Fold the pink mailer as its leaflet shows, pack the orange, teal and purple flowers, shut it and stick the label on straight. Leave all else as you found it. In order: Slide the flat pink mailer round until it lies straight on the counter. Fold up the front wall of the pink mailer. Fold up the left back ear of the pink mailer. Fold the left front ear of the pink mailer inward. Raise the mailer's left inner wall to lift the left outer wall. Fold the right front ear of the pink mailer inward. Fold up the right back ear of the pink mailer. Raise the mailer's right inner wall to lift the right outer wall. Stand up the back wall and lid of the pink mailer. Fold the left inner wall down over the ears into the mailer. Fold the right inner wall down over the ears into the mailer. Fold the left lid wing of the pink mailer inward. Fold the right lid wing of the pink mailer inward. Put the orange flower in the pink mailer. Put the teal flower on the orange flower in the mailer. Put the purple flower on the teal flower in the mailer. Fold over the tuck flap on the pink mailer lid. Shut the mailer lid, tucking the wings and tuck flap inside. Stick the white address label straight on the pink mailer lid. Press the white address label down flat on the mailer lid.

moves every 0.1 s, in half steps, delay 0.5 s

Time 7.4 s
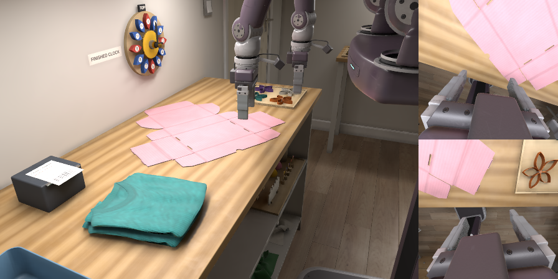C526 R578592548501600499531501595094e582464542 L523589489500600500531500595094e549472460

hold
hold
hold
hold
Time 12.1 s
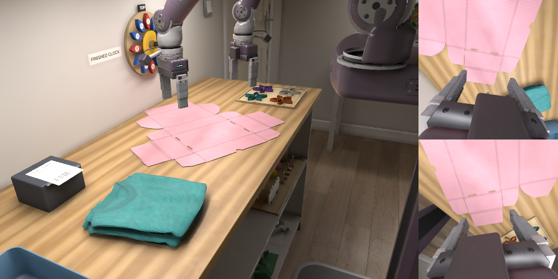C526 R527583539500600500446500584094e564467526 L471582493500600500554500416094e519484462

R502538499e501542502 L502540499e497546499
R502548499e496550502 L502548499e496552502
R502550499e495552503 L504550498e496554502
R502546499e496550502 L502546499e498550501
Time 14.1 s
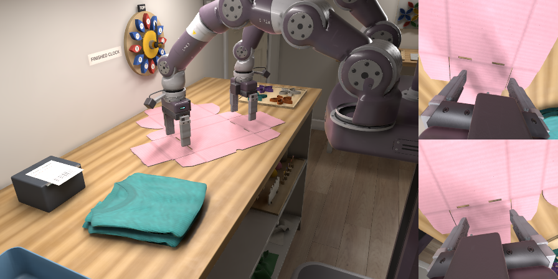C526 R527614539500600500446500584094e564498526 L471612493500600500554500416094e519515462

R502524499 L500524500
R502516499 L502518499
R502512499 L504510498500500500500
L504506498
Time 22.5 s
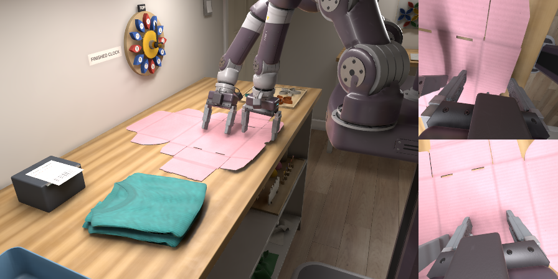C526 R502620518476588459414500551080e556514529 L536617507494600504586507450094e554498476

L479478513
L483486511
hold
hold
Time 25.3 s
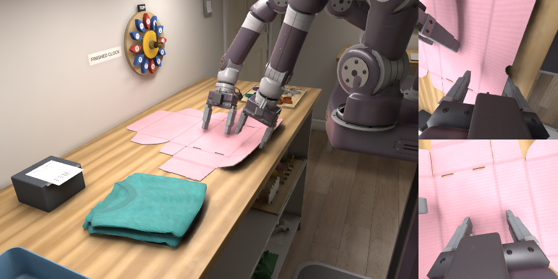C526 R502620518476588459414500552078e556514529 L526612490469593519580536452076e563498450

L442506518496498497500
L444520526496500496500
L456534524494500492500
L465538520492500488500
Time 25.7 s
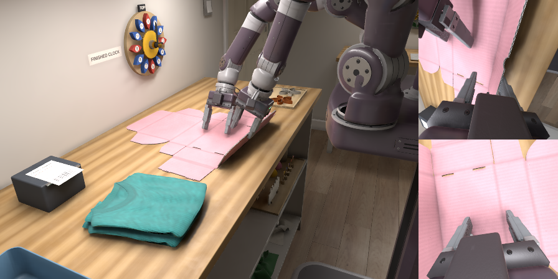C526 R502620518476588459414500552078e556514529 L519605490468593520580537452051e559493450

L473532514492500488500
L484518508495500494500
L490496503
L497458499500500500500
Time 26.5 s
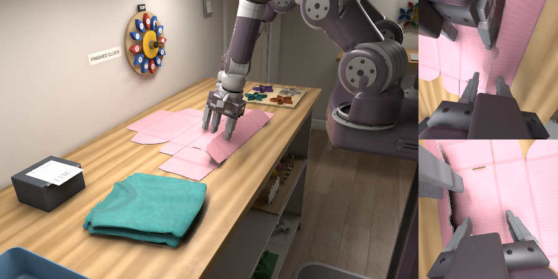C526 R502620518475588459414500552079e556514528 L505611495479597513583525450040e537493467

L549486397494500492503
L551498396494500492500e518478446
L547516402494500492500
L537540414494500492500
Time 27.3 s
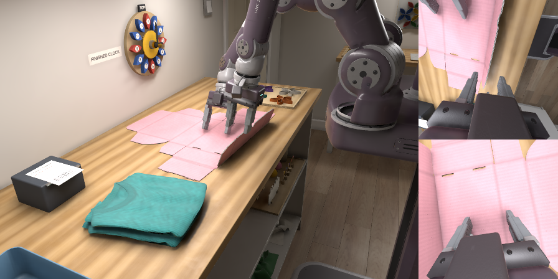C526 R502620518476588459414500552079e556514528 L518596469486599509585517449046e547475448

hold
L502498499
hold
L500500500
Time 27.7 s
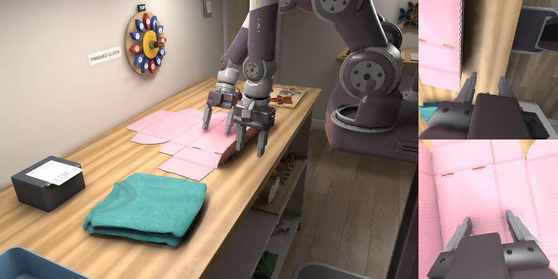C526 R502620518476588459414500552079e556514528 L523608455493600505585509449050e537482447

hold
L498500501
hold
hold
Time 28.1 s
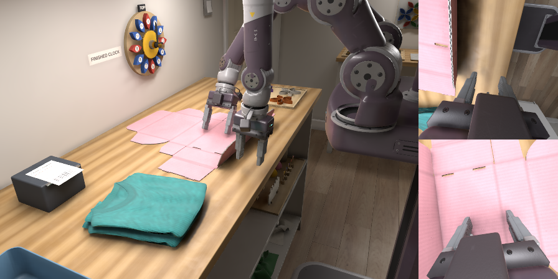C526 R502620518476588459414500552079e556514528 L523612455494600504585507449050e534486449

hold
L469500505496500493510
L439500513494502488525
L445500528496502493500
L461500542501500502500
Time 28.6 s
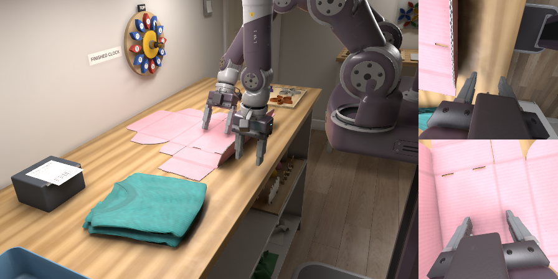C526 R502620518476588459414500552079e556514528 L523612455494600504585507449050e533486449

L477496556504500507500
L492496564505500509500
L506496573
L519498578504504503483
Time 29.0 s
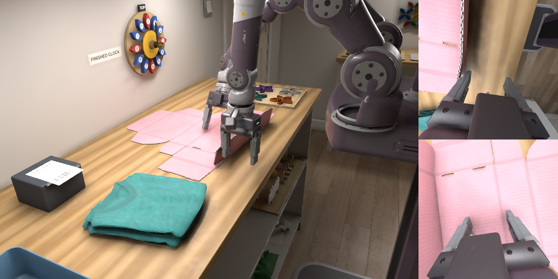C526 R502620518476588459415500552079e556514528 L515612457499600501585502448075e531487448

L524500573
L524502564504508500464
L518502558
L513500538500506500477
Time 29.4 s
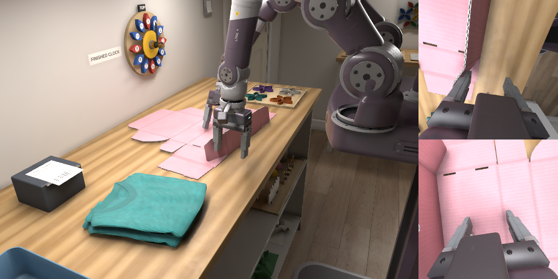C526 R502619519477589460414501551079e557513529 L511612467495600502586505450073e532489453

L501500520
L495500507502502499500
L495500503
L497498499502500499516
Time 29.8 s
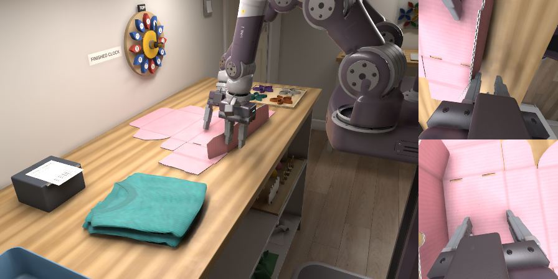C526 R503620518477589460414501550080e556514528 L515611480494600504586507449032e537490461

L501488497
L503474496500500500522
L499448498
L492426497500500500511
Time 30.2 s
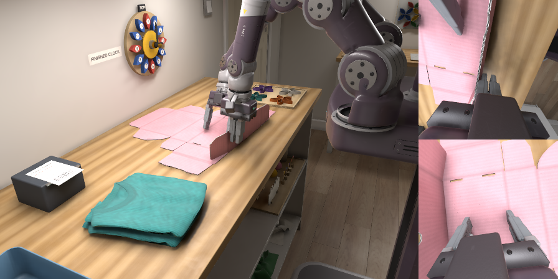C526 R503620518477588459414501550080e556514528 L516611484494600504585507448008e538490464

L467436501499490498500
L441456507501478497510
L427482510502458495500
L420496511502440495510
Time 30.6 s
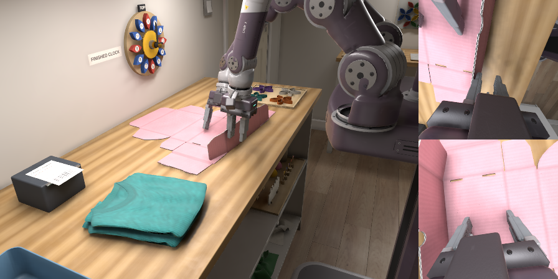C526 R503620518476588459414500551080e556514528 L516607484494600504585507448029e540488462

L420504511501434493500
L420508509501432493510
L422516510502432495500
L427526510502434495510
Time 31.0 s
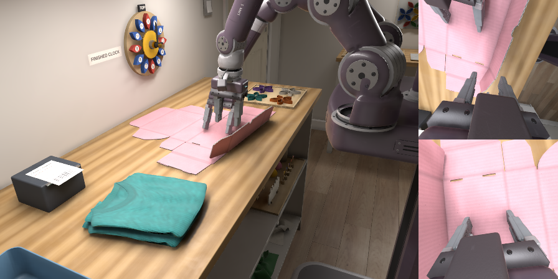C526 R502620518476588459414500551080e556514528 L508596485495600504591506458050e542482456

L432536512502434495500
L435544513502432495510
L439548513502432495500
L443550511502432495504
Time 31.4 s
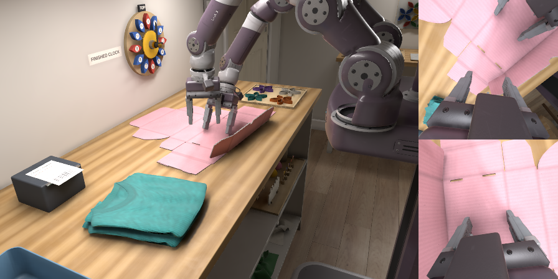C526 R502620518476588459414500551080e556513528 L490597487500600503600500507070e532490457

L455550509503438496500
L470546506501448497500
L486540503502468499500
L496534500
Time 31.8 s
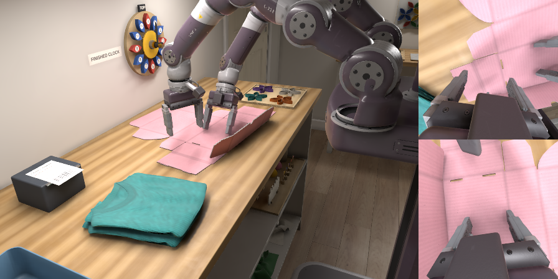C526 R502620518476588459414500551080e557513528 L476605490503600505584495554090e522503459

L499526498
L500518500500500500500
L500512500
hold
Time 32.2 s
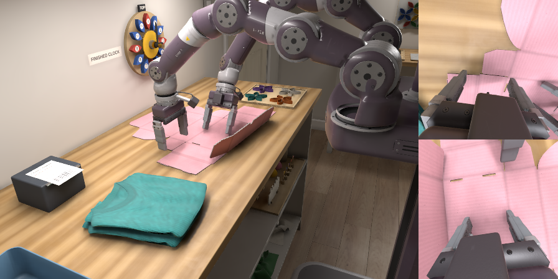C526 R502620518476588459414500551080e557513528 L467615492505600507554491584094e514518460

hold
R503516492 L496500500502506499500
R503512492 L489492501504510498500
L484494504
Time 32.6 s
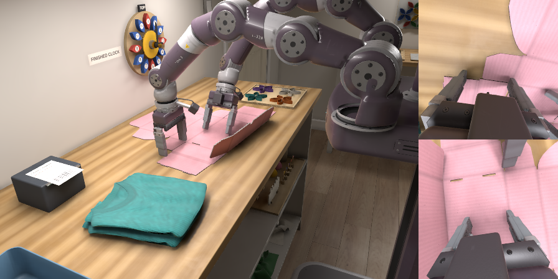C526 R502620518476588459414500551080e556514528 L467619492504600507552492585094e513522460

L492500502
L498508501
L504510498
R505512488500498500500 L512506489500498500500
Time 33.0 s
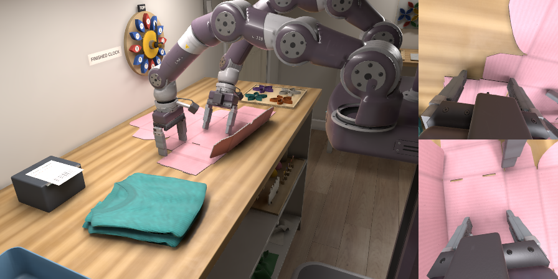C526 R502620518476588459414500551080e556514528 L466619492504600506553493584094e513522460

R511512486500494500500 L522506478500494500500
R515512481500492500500 L528504472500492500500
R519512479500490500500 L531504469499490498500
R519512479500490500500 L530504471501490497500
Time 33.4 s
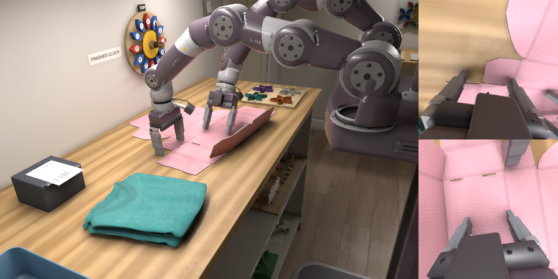C526 R502620518476588460414500551080e557513528 L464619493505600507555491583094e512525460

R516512483500492500500 L525504474501490497500
R512512485500494500500 L522504478499490498500
R512512487500496500500 L519504484
L512504489
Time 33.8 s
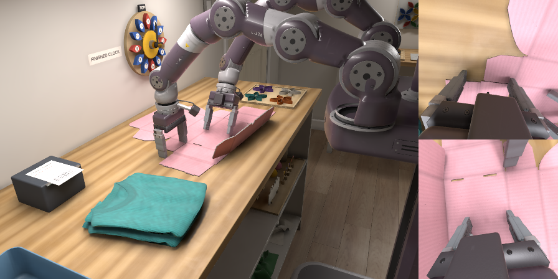C526 R504620517478588459412501548080e557513528 L468619489503600507552492585094e513520459

hold
L507504496
R505512493500500500500
R505510493 L507502496
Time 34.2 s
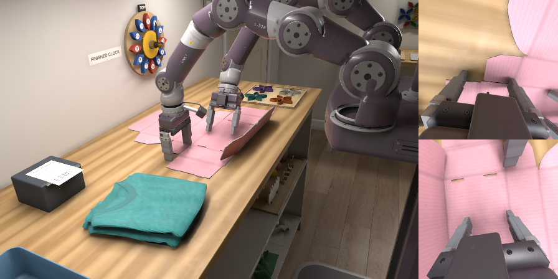C526 R506620514481588457409500542080e557512527 L472619485502600508547492588094e514514457

R505500493 L504496498
R503490496 L499488503
R496488513499504503500 L495484525
R490490534499506503500 L497486544
R490496538500508500500 L498496541
R492498529500508500500 L501506529
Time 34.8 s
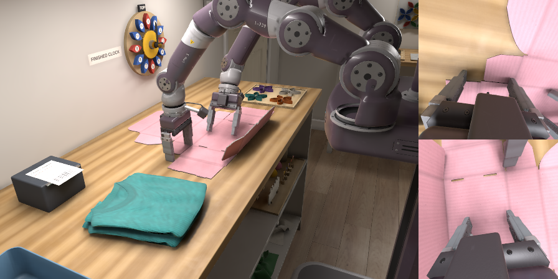C526 R506620514481588457409500542080e557512527 L472619484503600507547492588094e515514457

R496506513 L502514513
R499516503 L501518502
R502520499
R502518499 L502506499
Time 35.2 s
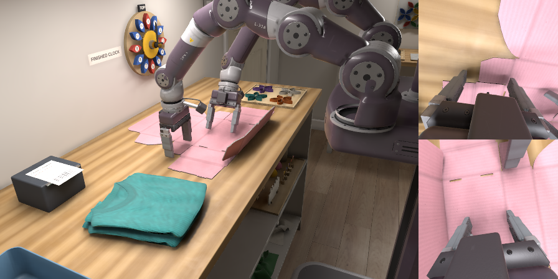C526 R505618517479588458410500544080e558511528 L472617489504600507546492588094e516515459

R502520499
hold
hold
L504502500
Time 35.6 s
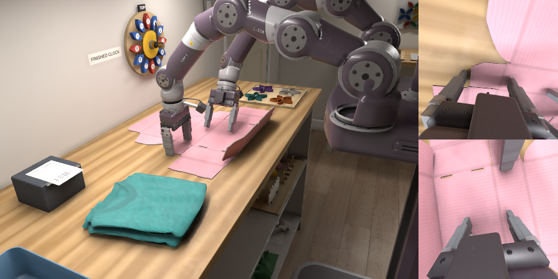C526 R504619521478588458412500547080e557513530 L471619493504600507546492588094e515518461

L508498503
L507498505
L505500509
L505500509
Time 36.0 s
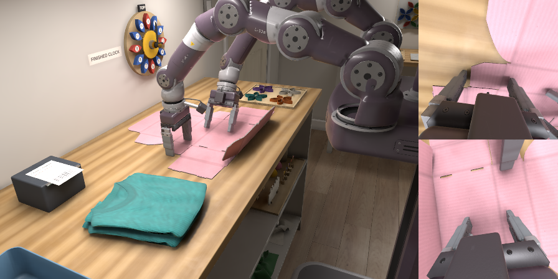C526 R504620521478588458412501547080e557514531 L471619493503600507546492588094e515519461

R503520496 L505500511
R502520495 L505500509
hold
R501520493 L504498507
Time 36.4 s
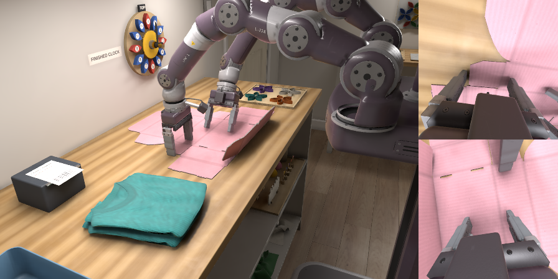C526 R504620521478588458412501547080e557514531 L472619493503600507546492588094e516518462

L504496507
L504492507
L504490507
L505488509
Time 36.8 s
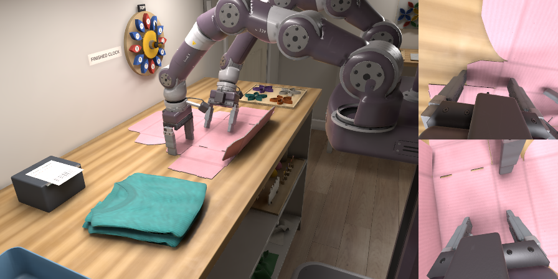C526 R504620521478588458412501547080e557514531 L473619494503600507546492588094e516518463

L505484509
L505480511
L506478512
L507476514
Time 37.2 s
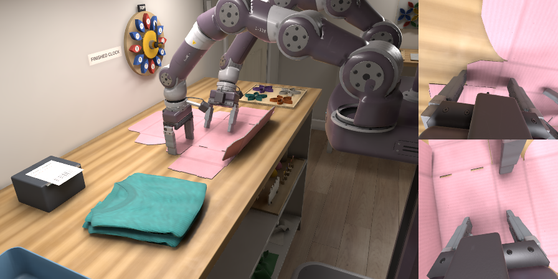C526 R504620521478588458412501547080e557514531 L473619495503600507546493588094e516518463

L509474518
L511474521
L512476523
L509486518
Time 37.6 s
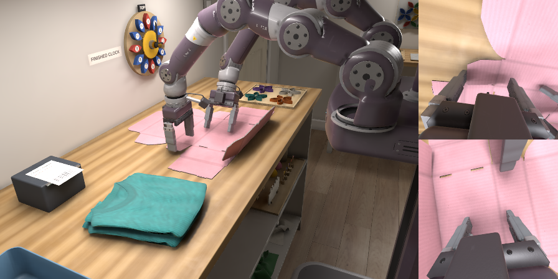C526 R504620521478588458412501547080e557514530 L473616495503600506546493588094e517516462

hold
hold
hold
L488510481515500499500
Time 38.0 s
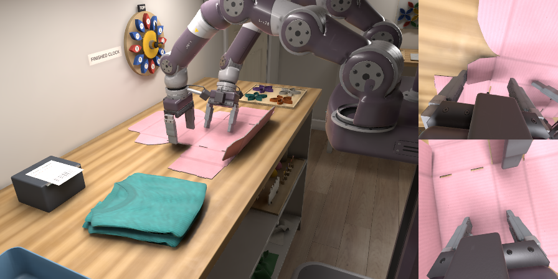C526 R504620521478588458412501547080e557514531 L474610497503600506546493588094e519512463

L479518459528502497496
L480530461532502493500
L489540479533502490500
L503530505525502492500
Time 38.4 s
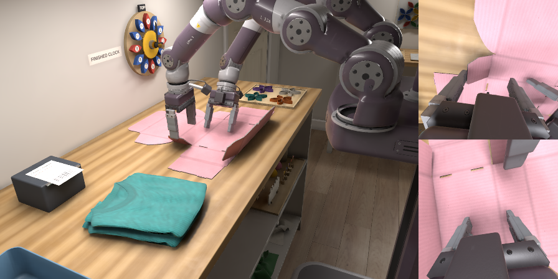C526 R504620521478588458412501547080e557514531 L475608498503600506546493588094e520511463

L511506521515500495495
L514484518512500501500
L510470511512502505485
L511464512511502508500
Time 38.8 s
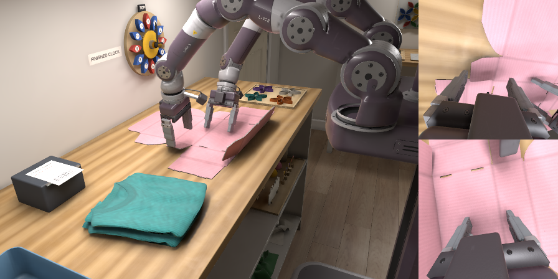C526 R504620521478588458412501547080e557514531 L472611493505598521547479586090e516511456

L512462519510500511485
L518466531508500512500
L523474546505500511485
L527492554500500504500
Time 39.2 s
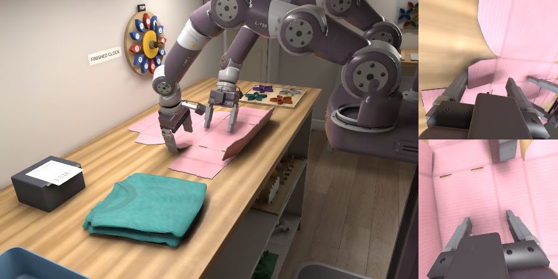C526 R504620521478588458412501547080e557514530 L473614495508593535546465582085e514513453

L529510557494500496489
L523532551482498491500
L519548542475498490500
L514554529473498491500
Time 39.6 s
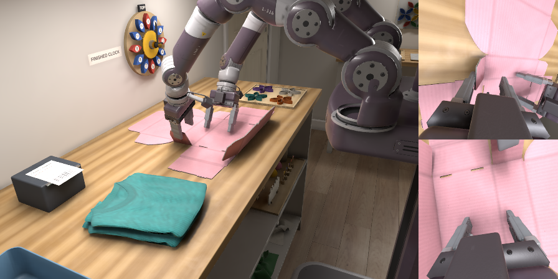C526 R504620521478588458412501547080e557514531 L476606499501591542550463579055e518505453

L509550518476498492500
L502526508487498497500
L501500502498498501515
L503460505507500505500
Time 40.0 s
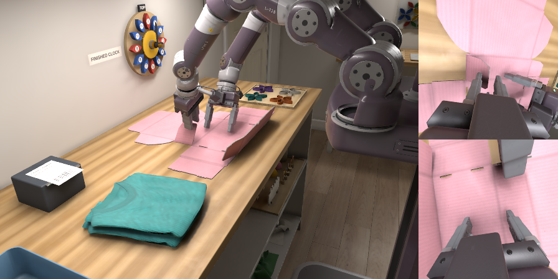C526 R504620521478588458412501547080e557514530 L482608511502593536549468581030e522507462

L504420504513502509514
L500406473510500506500
L497418437504504503500
L508438413499522503500
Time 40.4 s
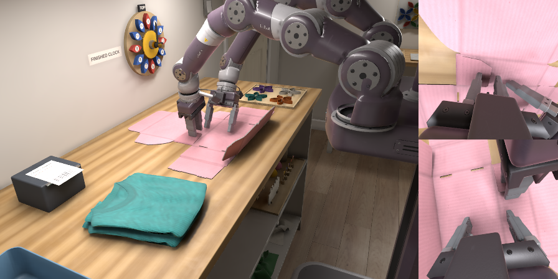C526 R504620521478588458412501547080e557514530 L484617515507598520546479586030e522518470

L526458401495544507500
L545472399492560511500
L559484403488566513503
L570492408488568511500
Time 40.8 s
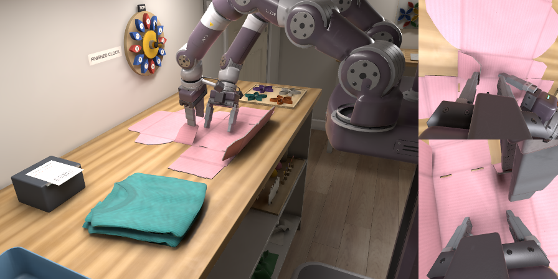C526 R504620521478588458412501547080e557514530 L485604514502597525547477585045e525505465

L576498415488568511500
L582504418488570513500
L583508424490570512500
Re498512496 L586512427490570512500e538468483
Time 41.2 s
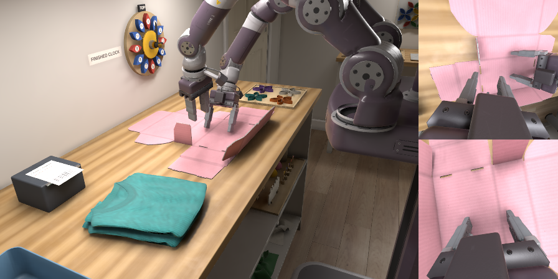C526 R504620521478588458412501547080e557514531 L490594494503597523570482569045e530491454

L586518432488568513500
L572538439488568513500
L553562451489564510503e491526513
L525574469492544506500
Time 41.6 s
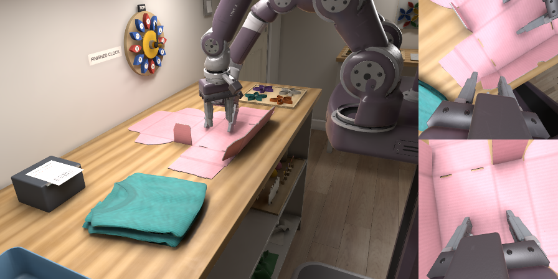C526 R504620521478588458412501547080e557514531 L506593476502599513596495526048e540481447

L504572487497524504500
L497546495498510501500
Le523520484
Le534510478
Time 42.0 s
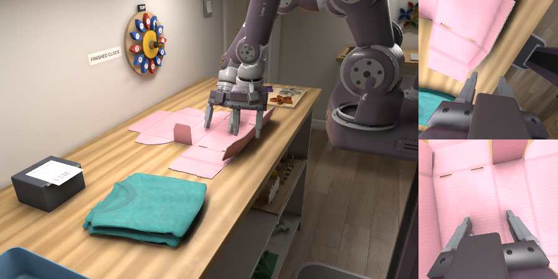C526 R504620521478588458412501547080e557514530 L524598462496600506597505475048e546476445

L500500500
Le539510476
Le538508474
hold
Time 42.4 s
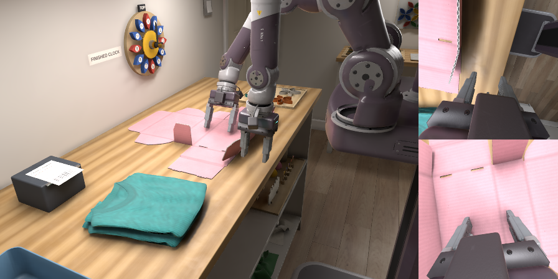C526 R504620521478588458412501547080e557514530 L526612458494600504588507453051e538486450

hold
L475500508500500500509
L451500518500500500525
L447498524
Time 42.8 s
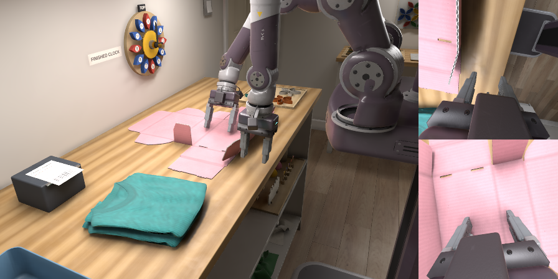C526 R504620521478588458412501547080e557515530 L527612458494600504588507453051e538486450

L455498527500500500510
L466498535
L477496543
L489496530
hold
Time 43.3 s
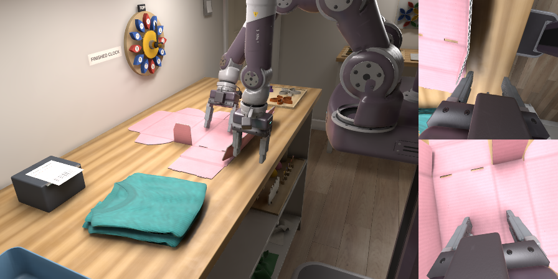C526 R504620521478588458412500547080e557515530 L522612459494600504588507454076e536487450

Le492498511
Le492496511
Le492496511
L500500500498500501500
